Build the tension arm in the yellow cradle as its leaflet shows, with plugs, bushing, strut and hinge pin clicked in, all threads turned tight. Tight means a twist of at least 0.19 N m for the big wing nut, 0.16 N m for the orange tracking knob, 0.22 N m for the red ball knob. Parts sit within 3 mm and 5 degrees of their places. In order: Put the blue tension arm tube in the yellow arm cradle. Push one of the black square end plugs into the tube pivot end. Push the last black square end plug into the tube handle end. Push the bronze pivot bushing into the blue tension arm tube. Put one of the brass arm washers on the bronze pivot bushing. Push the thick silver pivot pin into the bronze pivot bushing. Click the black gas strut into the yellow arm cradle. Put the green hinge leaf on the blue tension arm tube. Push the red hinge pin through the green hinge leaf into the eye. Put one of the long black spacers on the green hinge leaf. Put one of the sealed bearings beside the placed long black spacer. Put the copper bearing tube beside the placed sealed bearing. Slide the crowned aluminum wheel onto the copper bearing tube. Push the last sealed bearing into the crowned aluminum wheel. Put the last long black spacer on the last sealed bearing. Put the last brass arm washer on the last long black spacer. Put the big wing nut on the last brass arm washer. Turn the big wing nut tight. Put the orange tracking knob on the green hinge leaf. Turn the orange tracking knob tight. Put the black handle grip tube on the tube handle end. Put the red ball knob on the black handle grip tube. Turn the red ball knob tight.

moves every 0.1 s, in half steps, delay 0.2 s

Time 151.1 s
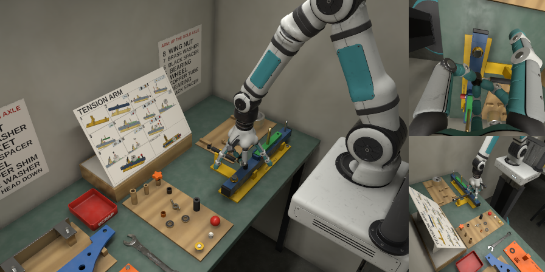C538 R538700482499600500490500600015t500484631i590471645m509512632r491512632l400467640e576550447

R562464574
R561464576
R562466574
R559466571
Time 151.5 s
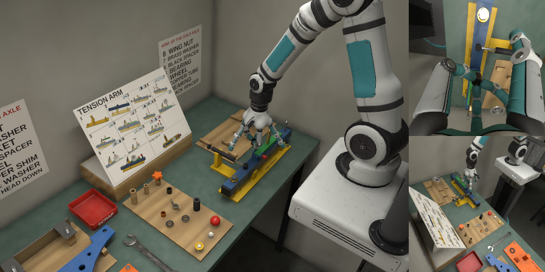C538 R551693498499600500490500600015t500484631i590471645m509512632r491512632l400467640e586548450

R553468566
R545474554
R537480542
R525486528
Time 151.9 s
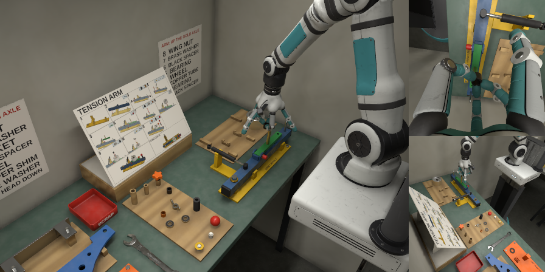C538 R563686513499600500490500600015t500484631i590471645m509512632r491512632l400467640e593547452

R516490518
R508494508
hold
hold
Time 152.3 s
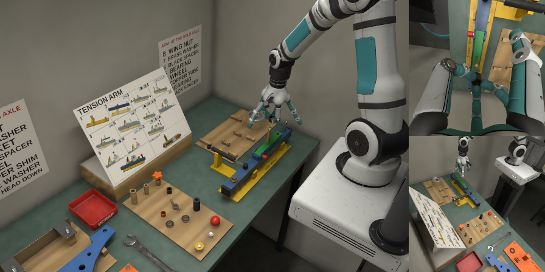C538 R568683519500600500490500600015t500484631i590471645m509512632r491512632l400467640e595547454

R501498498502500501500
R503498499
hold
hold
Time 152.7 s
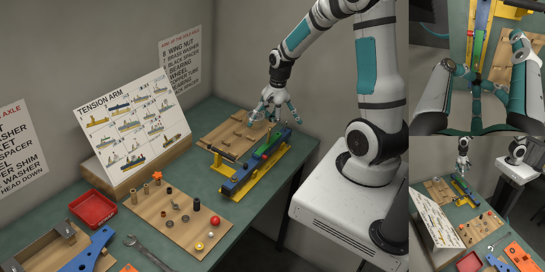C538 R568683519500600501490499600015t500484631i590471645m509512632r491512632l400467640e595547454

hold
R501514498498500499500
R502528496
R501530498499500497500
R503526499
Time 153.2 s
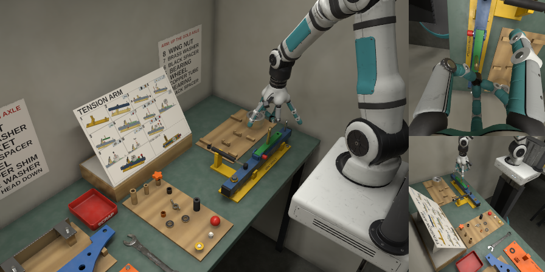C538 R568685519500600500490500600015t500484631i590471645m509512632r491512632l400467640e595547455

R503522499
R503522499
R503532499
R503544499
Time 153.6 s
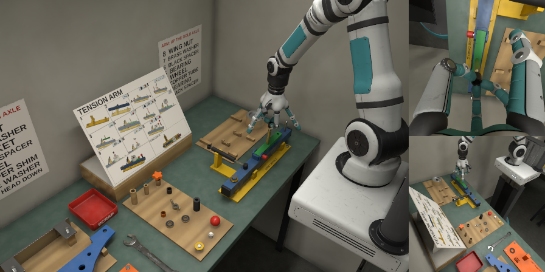C538 R568691519501600499490501600015t500484631i590471645m509512632r491512632l400467640e593550459

R501552498
R501552498
R501550498
R501544498
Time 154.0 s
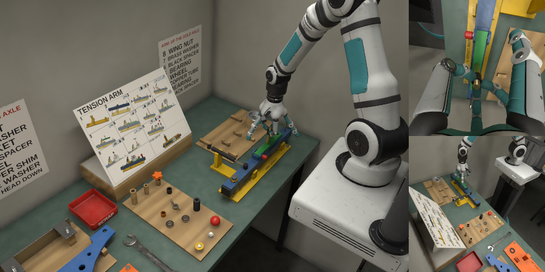C538 R568701519501600499490501600015t500484631i590471645m509512632r491512632l400467640e590554465

R503532499
R503520499
R501508498
hold
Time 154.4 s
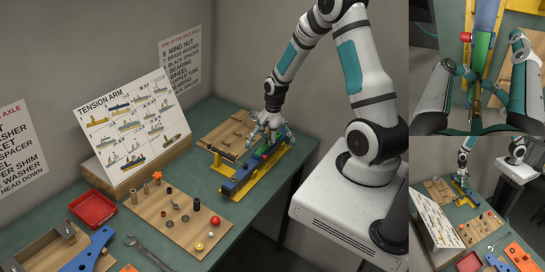C538 R568710519501600499490501600015t500484631i590471645m509512632r491512632l400467640e587560472

hold
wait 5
Rt500504497m498496498r503497497
Rt500499500m500499500r500499500
Rm500501500r500501500
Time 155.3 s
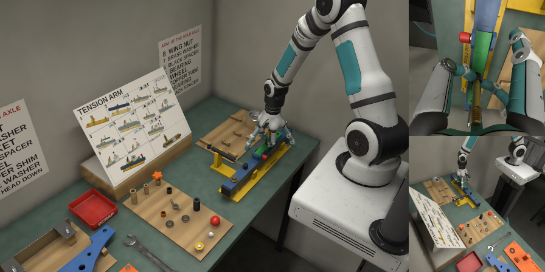C538 R568712519501600500490500600015t500484631i590471645m509512632r491512632l400467640e587560473

R502498496m501501500r500501500
Rt500500499m501501499r500501499
R501498498t500499499m501501499r499501499
Rt500495500i501500499m503504499r497504499l499500499
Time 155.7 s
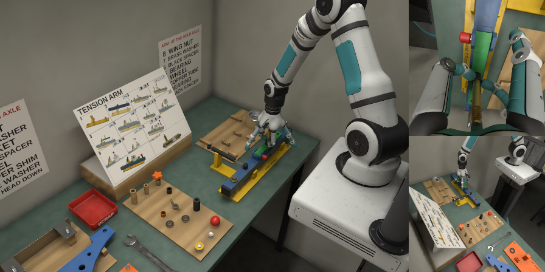C538 R568712519501600500490500600018t500483632i590471645m510514632r490514633l400467640e587560473

Rt500494501i512496493m503505500r496506500l493498495
Ri515495491m503504501r497504501l492498494
R503496499i515495490r499502501l492497493
R503482499t500496501i512496491m503503501r498503501l494498494
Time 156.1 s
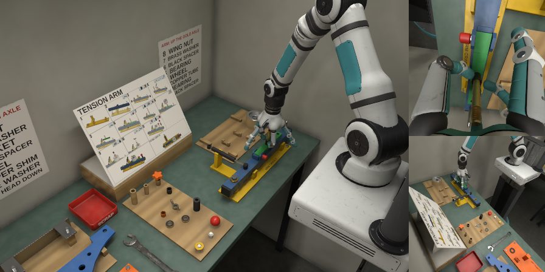C538 R568712519501600500490500600028t500478632i596469642m513518632r487518632l397467638e587560472

R501462498t500493500i508497493m504506500r496506500l494498495
R501442498t500492501i505498495m505507501r495507501
R501430498t500494501
R500422496i502499498
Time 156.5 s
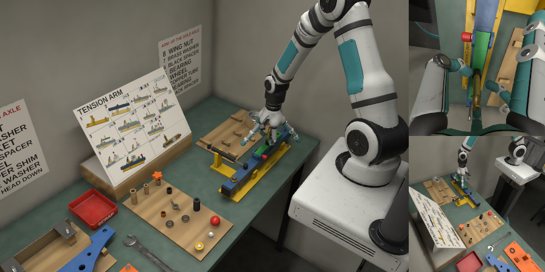C538 R568706519501600500490500600039t500472632i610464631m516522632r484522633l389464630e588558470

R492424488i502499498
R470444468500496500500
R447468445498492499500i504499496
R435496433498490499500
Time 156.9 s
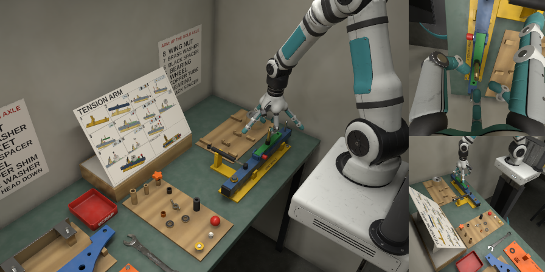C538 R566690517501600500490500600048t500468633i608465633m519526633r481526634l387464629e592550459

R432518430499490502500
R432528430499490502500
R432530430499488502500
R432528430499488502500
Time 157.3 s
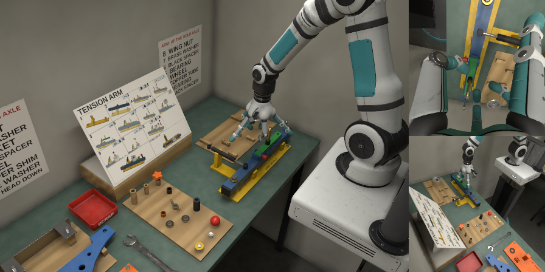C538 R552690502501600500483500598049t500467633i609465633m519526633r481526634l388464630e588547451

R433528428499490502500
R433528428499490502500
R432528430499490502500
R434526431499490502500
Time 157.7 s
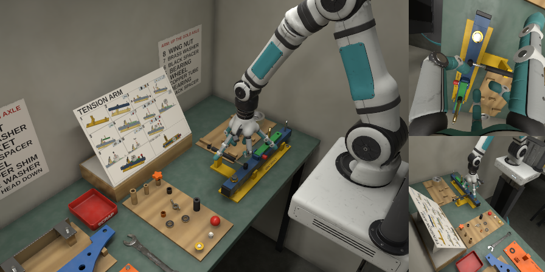C538 R536697487502600500474500597049t500467633i609465633m519526633r481526634l388464630e579550449

R434528431498490504500
R432528430498488504500
R432528430499488502500
R432526430499490502500
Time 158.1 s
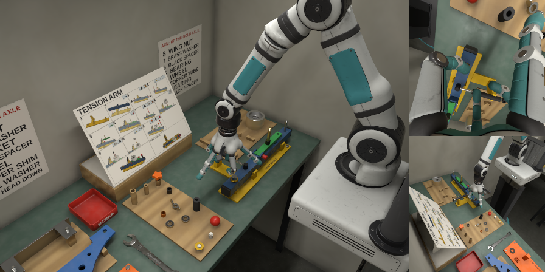C538 R520703471501600500467500594049t500467633i609465633m519526633r481526634l388464630e568553445

R434526431499490502500
R434528431499490502500
R435530433499490502500
R438530437499490502500
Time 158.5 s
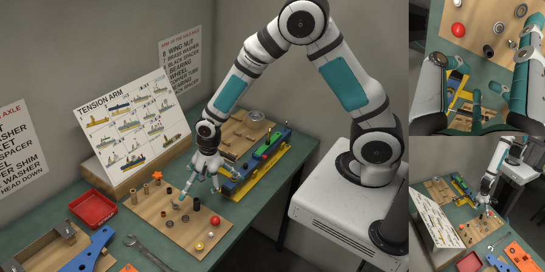C538 R505710456501600501459500591049t500467633i609465633m519526633r481526634l388464630e556559439

R444532442499490502500
R460536457
R477540473499496502500
R488532486
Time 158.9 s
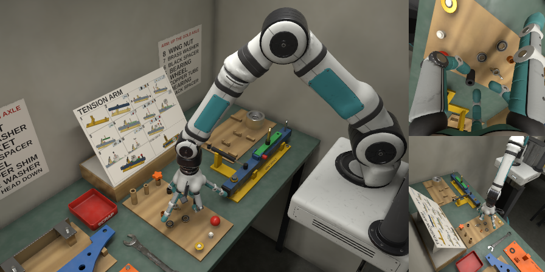C538 R491717442501600501452500588049t500467633i609465633m519526633r481526634l388464630e546567432

R494520493
R499508497
hold
R502498501499498502500
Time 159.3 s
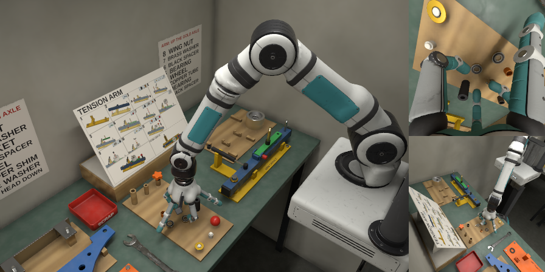C538 R488724439501600501451500587049t500467633i609465633m519526633r481526634l388464630e540574430

hold
hold
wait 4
R504496502
hold
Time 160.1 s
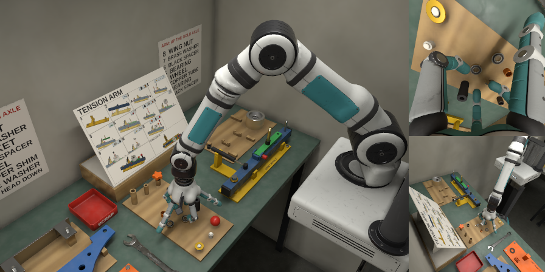C538 R488724439500600500451500587049t500467633i609465633m519526633r481526634l388464630e540574430

R504498502
hold
hold
R504512500t500502499m499499499r501499499
R504528500500502500500t500505499m497496499r502497499
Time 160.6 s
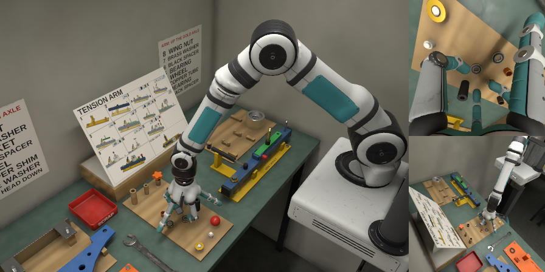C538 R488724439500600500451500587049t500467633i609465633m519526633r481526634l388464630e540574431

R504538500
R504540500m497496500r503496500
R504530500m497496500r503496500
R502518501t500501500m497496500r503496500
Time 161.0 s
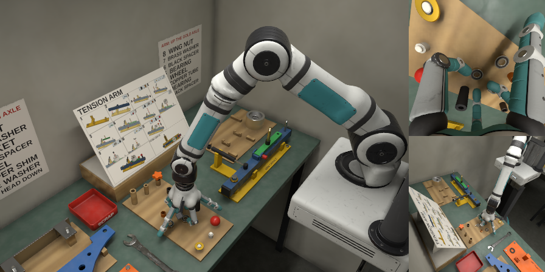C538 R488731439500600500451500587041t500472632i609465633m516523632r483523633l388464630e537578431

R502508501t500504500m497496500r503496500
Rt500505500m497496500r503496500
Rt500505500m497496500r503496500
Rt500504500m497496500r503496500
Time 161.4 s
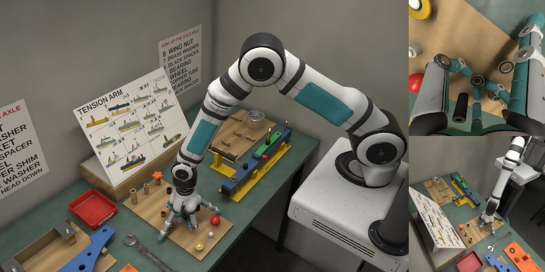C538 R488735439500600500451500587031t500475632i609465633m513518633r486519633l388464630e535581431

Rt500504500m497496500r503496500
Rt500501499m499499499r501499499
Rt500504496i502499498m498497496r503496496l502501502
Rt500507494i499500501m496494494r505494494l505502505
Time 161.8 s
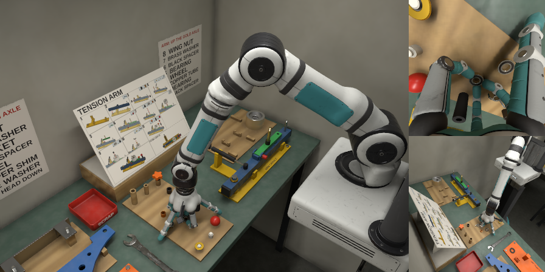C538 R488735439500600500451500587023t500479633i609465633m511515633r489515634l388464630e535581431

Rt500508494i496501503m495493494r505493494l506502505
Rt500508495i495502504m495493496l506502505
Ri495502504l506502505
Ri494502504l506502505
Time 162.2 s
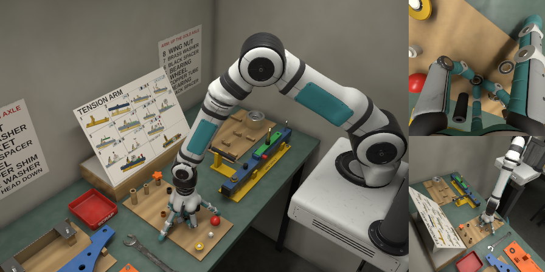C538 R488735439500600500451500587022t500479632i606465636m510514632r489515632l393465634e535581431

R504496500i494502504l506502505
R504484502
R505466504i495502503m496493495
R511442509
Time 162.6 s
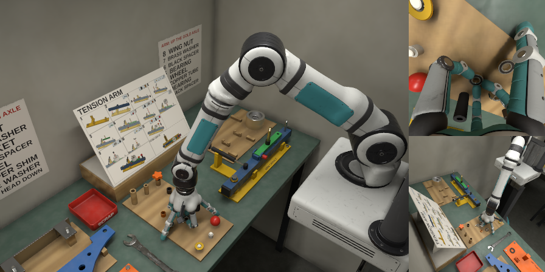C538 R489734439500600500451500587022t500479632i599468640m510514632r489515632l397467638e535581431

R520424515500502500500
R530418528t500509494i497501502
R540422539500504500500
R554440553498506499500
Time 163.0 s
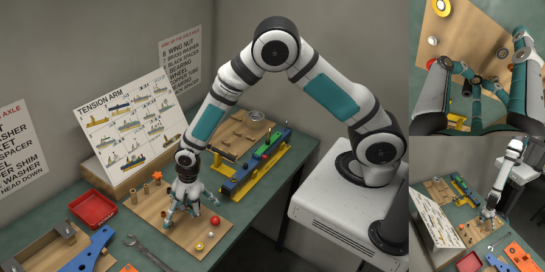C538 R491721442500600500452499588022t500479632i595469643m510514632r489515632l400468640e542572432

R564460564498506499500
R571470569501508498500
R571470569501508498500i501500499m496493494
R571472569500506500500
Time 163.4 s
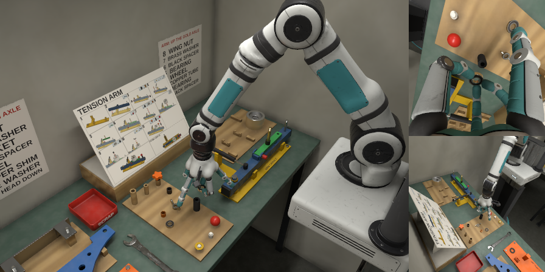C538 R503709454500600499456500590022t500479632i593470644m510514632r489515632l400468640e554561436

R571472569502506501500
R572472567503508499500i498500501
R572472567501508498500
R571472569501506498500
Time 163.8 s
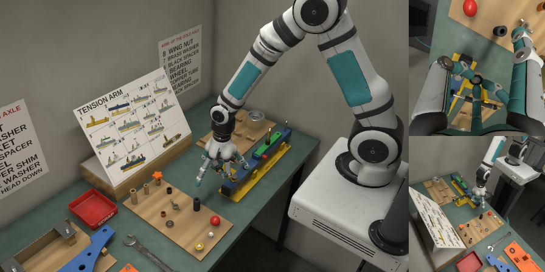C538 R519703469499600500461500592022t500479632i593470643m510514632r489515632l400468640e565554443

R570472571501506498500
R571474569501506498500
R571474569501508498500
R571472569501508498500
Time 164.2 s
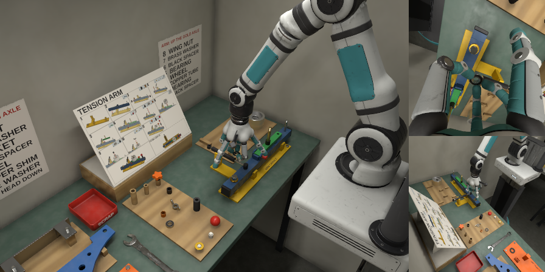C538 R534697485500600499466500594022t500479632i591470645m510514632r489515632l400468640e576550447

R571472569502506501500
R569472568502506501500
R569472568501508498500
R566474565501508498500
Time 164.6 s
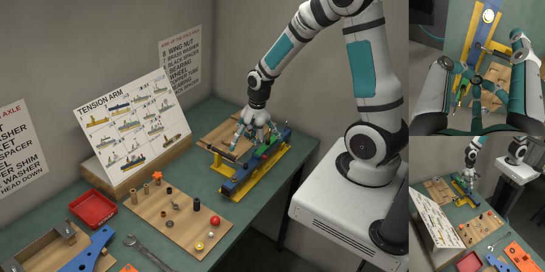C538 R550691500499600500471500596022t500479632i591470645m510514632r489515632l400468640e586548450

R559476560501506498500
R551480550501504498500
R540484539501504498500
R529490525
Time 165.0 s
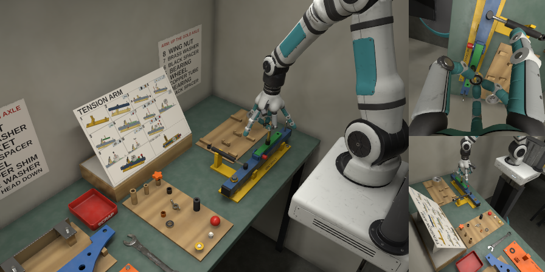C538 R563686514499600499476500597022t500479632i591470645m510514632r489515632l400468640e593547453

R517492516m497492494r504493496
R510496506
hold
R501498498502502501500
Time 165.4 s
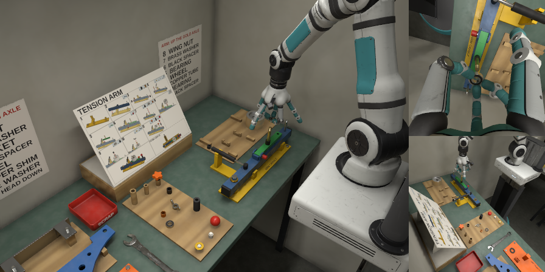C538 R569684519500600499477500597022t500479632i591470645m510514632r489515633l400468640e595547455

hold
R501498498500500500500
hold
hold
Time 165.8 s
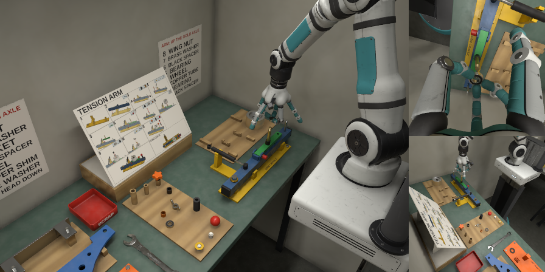C538 R569684519500600500478500597022t500479632i591470645m510514632r489514633l400468640e595547454

hold
hold
R501500498
hold
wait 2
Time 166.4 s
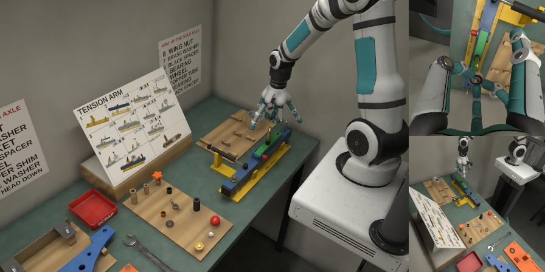C538 R568684519500600500477500597022t500479632i591470645m510514632r489514633l400468640e595547455

R501514498502500496500
R498530499504500495500
R498534499504500495500
R498530499502500494500
R500526500
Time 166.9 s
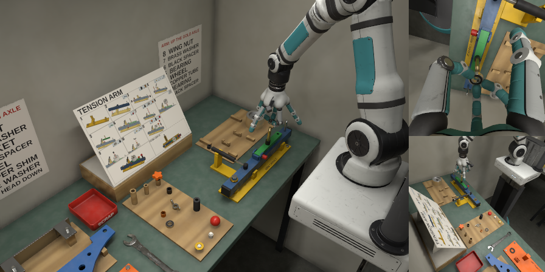C538 R568688519502600501477499597022t500479632i591470645m510514632r489514633l400468640e594549457

R503524499
R503536497
R501546498
R501550498
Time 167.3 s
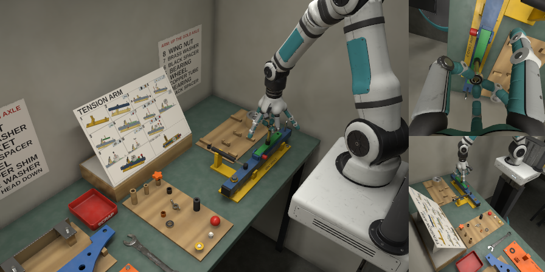C538 R568694519505600502477499597022t500479632i591470645m510514632r489514633l400468640e591551461

R501548498m497492494r505493494
R502536496
R502522496502500501500
R501510498
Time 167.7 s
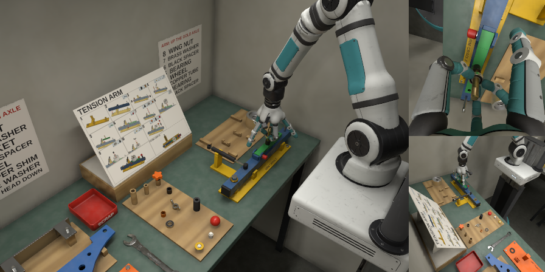C538 R568705519505600502477499597022t500479632i591470645m510514632r489514633l400468640e588557468

hold
hold
Rt500506496m498494496r504495496
Rt500502499m499498499r501498499
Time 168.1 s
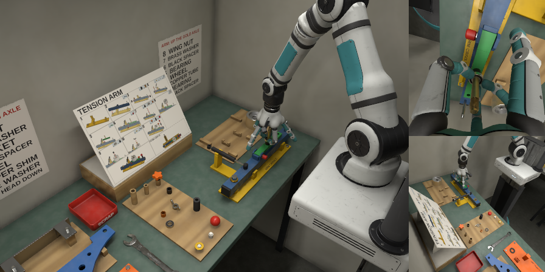C538 R568708519504600503477498597022t500479632i591470645m510514632r489514633l400468640e587558470

Rt500499500m500501500r500501500
hold
Rt500498500m501501500r499501500
Rm502501500r499501500
Rt500497500m503503500r498503500
Rt500494500i507498496m505507500r494508500l496499497
R503498499i513496492r495507499l493498495
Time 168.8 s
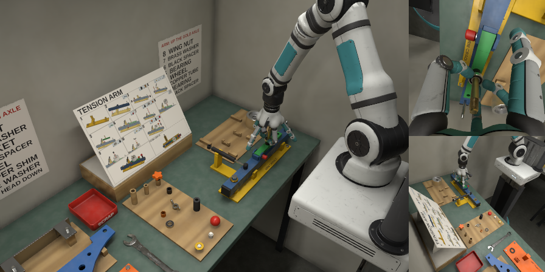C538 R568708519504600503477498597025t500477632i591470645m512515632r488516633l400468640e587558470

Rt500498501i513496492r497504500l493497495
R503496499i511496492r500501500l494498495
R501480498t500499500i508497493m501502500r500501500l495498495
R501462498t500499500l494498495
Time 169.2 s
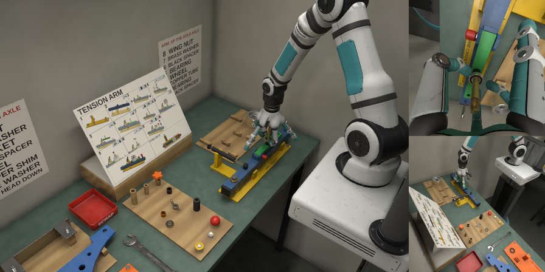C538 R568708519504600503477498597039t500472633i604466637m516521632r483522632l394466635e587558470

R501440498
R500428496i503499497
R485426485
R466438473498502499500
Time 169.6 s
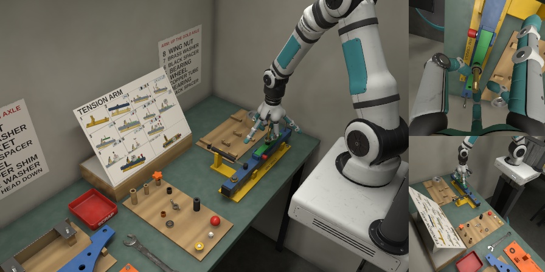C538 R568698519504600503478498597041t500471633i606465635m517523632r483523632l388464630e589554465

R443470454
R427504441499502502500
R420520438
R421524436499502502500
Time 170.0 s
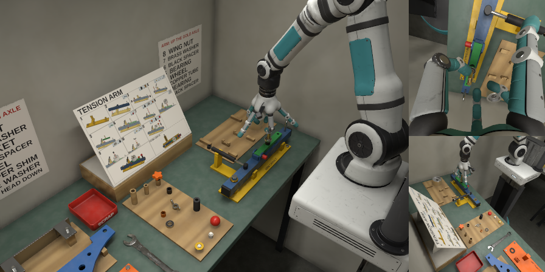C538 R558689511505600503478498598041t500471633i606465636m517523632r483523632l388464630e590548454

R419524435
R421524436498502504500
R421524436
R421524436
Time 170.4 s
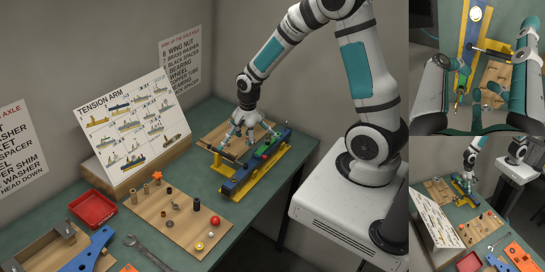C538 R539694497504600503480498598041t500471633i606465636m517523632r483523632l388464630e581550451

R421522436498502504500
R422522437
R420522438
R420522438497502503500
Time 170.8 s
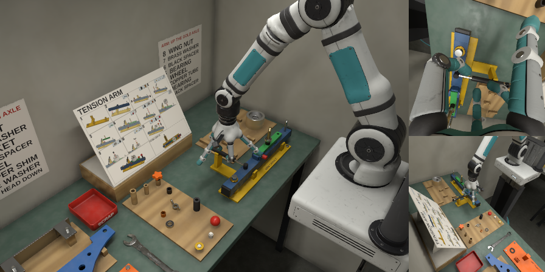C538 R521700483503600502481498598041t500471633i606465636m517523632r483523632l388464630e570554448

R422522437
R422524437
R422524437498502504500
R422522439
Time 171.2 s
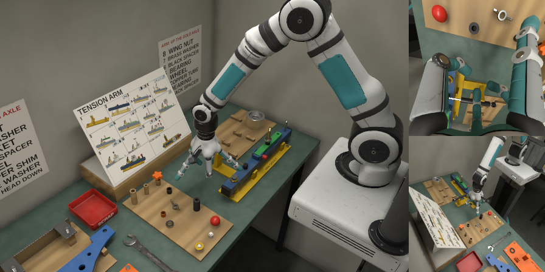C538 R503705469502600501482499598041t500471633i606465636m517523632r483523632l388464630e558559444

R422520439
R422522439498502504500
R429530442
R437536449
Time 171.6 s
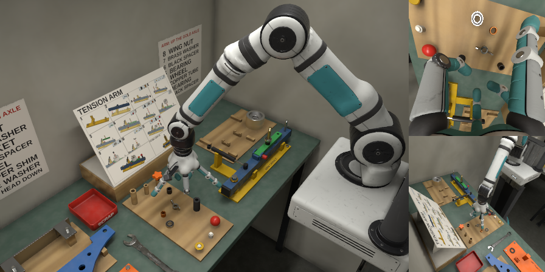C538 R485710455501600501484500599041t500471633i606465636m517523632r483523632l388464630e547567438

R451540462
R466538473
R481528483
R489518489499502502500
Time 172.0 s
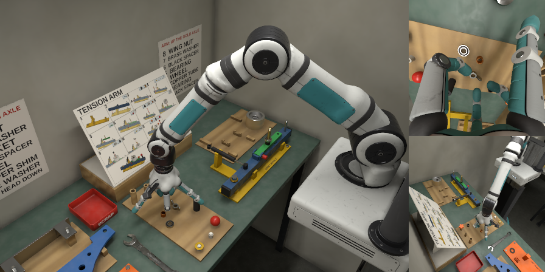C538 R471719445501600500484500599041t500471633i606465636m517523632r483523632l388464630e537578433

R496508494
R501500498499500502500
hold
hold
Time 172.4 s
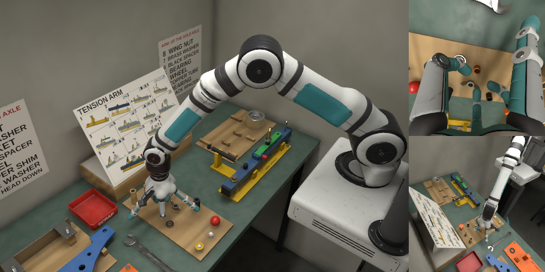C538 R469723443500600500485500599041t500471633i606465636m517523632r483523632l388464630e534583432

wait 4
R504498502
hold
hold
R504496502
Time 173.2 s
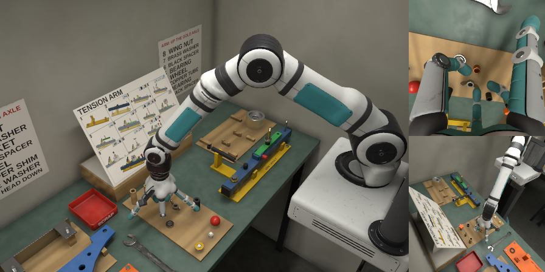C538 R469723443500600500485500599041t500471633i606465636m517523632r483523632l388464630e534582432

hold
R502498501
R502502501t500502500i507498493m499499500r501499500
R504514502t500506500m497496500r503496500
R504526502
